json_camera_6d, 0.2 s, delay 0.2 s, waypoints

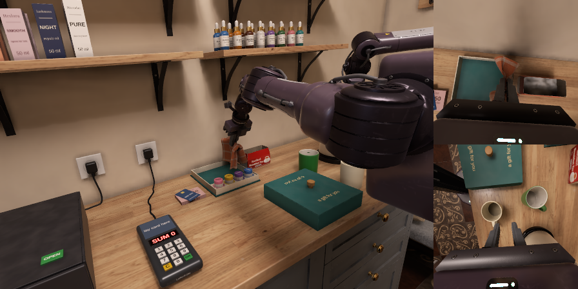R 485 -73 905, -5 97 25, -50 -24 83, 25. L 71 -7 1066, -17 72 67, 86 -23 46, 4. Base. Camera 478, -8 -95 -32
{"right": {"position": [0.485, -0.073, 0.905], "rotation": [-0.866, 0.086, -0.492, -0.498, -0.240, 0.834], "gripper": 0.025}, "left": {"position": [0.071, -0.007, 1.066], "rotation": [-0.488, -0.650, 0.582, 0.857, -0.229, 0.462], "gripper": 0.004}, "base": [0.000, 0.000, 0.000]}

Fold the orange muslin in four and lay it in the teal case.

{"right": {"position": [0.485, -0.072, 0.905], "rotation": [-0.870, 0.089, -0.484, -0.491, -0.243, 0.837], "gripper": 0.025}, "left": {"position": [0.054, 0.034, 1.080], "rotation": [-0.448, -0.653, 0.610, 0.882, -0.212, 0.421], "gripper": 0.006}, "base": [0.000, 0.000, 0.000]}
